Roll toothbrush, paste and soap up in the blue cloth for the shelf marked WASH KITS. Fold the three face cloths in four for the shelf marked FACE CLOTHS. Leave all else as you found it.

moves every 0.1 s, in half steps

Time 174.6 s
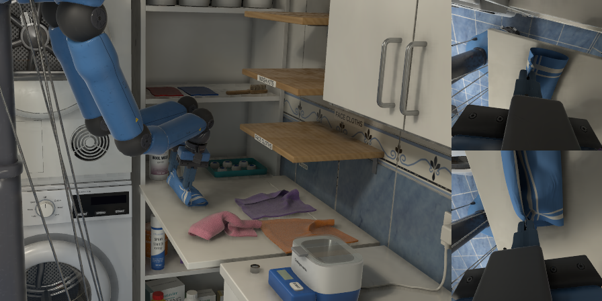C514 R478653724481597512593514533002e446595650 L462654770478597492592523533002e408602730

R520500509496500505500 L520502509494500511500
R520502509498500506500 L520502509496500511500
R520506509498500506500 L518506508496500511500
R521508507498500506500 L518508508496500511500
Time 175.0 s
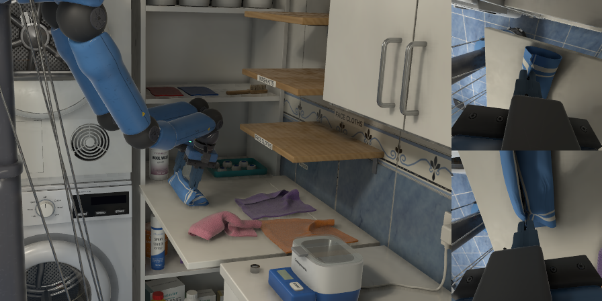C514 R482654726477597510592519533002e451591655 L466654772470595489589532532002e417598735

R520510509499500504500 L518510508494500513500
R520512509499500504500 L519510506494500513500
R518514508498500506500 L517512505496500511500
R517512505 L515512507497500510500
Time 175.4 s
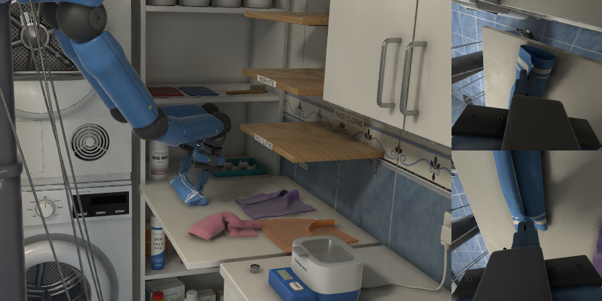C514 R486656727474596509592522533002e456586659 L470656773462591486586541531002e426592740

R513510504499500502500 L511508506498500506500
R508506502499500502500 L508506502499500504500
R502502501
hold
